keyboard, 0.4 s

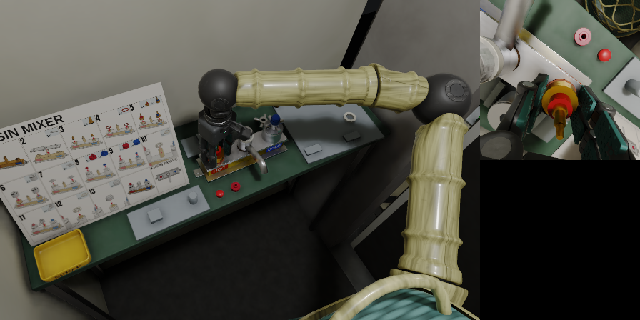R 0 758 511, 0 100 0, -67 0 -74, 42. Base. Camera 832, 7 84 54, 100 -8 0

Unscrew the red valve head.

> e13 z15
